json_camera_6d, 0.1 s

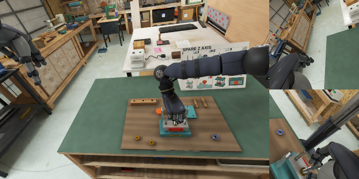R 196 131 594, 13 76 64, 36 57 -74, 17, tips 15 31 125, 24 63 126, 6 62 125, -10 41 66, -22 39 60. L -265 -54 349, 13 75 64, 44 54 -72, 96, tips 15 12 123, 21 -106 124, 4 -106 125, -13 -107 122, -28 -104 102. Base. Camera 646, -13 -75 -64
{"right": {"position": [0.196, 0.131, 0.594], "rotation": [0.923, -0.329, 0.198, 0.360, 0.566, -0.741], "gripper": 0.017, "thumb": [0.015, 0.031, 0.125], "index": [0.024, 0.063, 0.126], "middle": [0.006, 0.062, 0.125], "ring": [-0.010, 0.041, 0.066], "little": [-0.022, 0.039, 0.060]}, "left": {"position": [-0.265, -0.054, 0.349], "rotation": [0.889, -0.378, 0.259, 0.438, 0.538, -0.720], "gripper": 0.096, "thumb": [0.015, 0.012, 0.123], "index": [0.021, -0.106, 0.124], "middle": [0.004, -0.106, 0.125], "ring": [-0.013, -0.107, 0.122], "little": [-0.028, -0.104, 0.102]}, "base": [0.000, 0.000, 0.000]}

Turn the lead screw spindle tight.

{"right": {"position": [0.196, 0.131, 0.594], "rotation": [0.924, -0.329, 0.195, 0.358, 0.567, -0.741], "gripper": 0.010, "thumb": [0.015, 0.037, 0.125], "index": [0.024, 0.057, 0.126], "middle": [0.006, 0.058, 0.125], "ring": [-0.010, 0.041, 0.066], "little": [-0.021, 0.039, 0.059]}, "left": {"position": [-0.265, -0.054, 0.349], "rotation": [0.889, -0.378, 0.258, 0.438, 0.538, -0.720], "gripper": 0.096, "thumb": [0.015, 0.012, 0.123], "index": [0.021, -0.106, 0.124], "middle": [0.004, -0.106, 0.125], "ring": [-0.013, -0.107, 0.122], "little": [-0.028, -0.104, 0.102]}, "base": [0.000, 0.000, 0.000]}
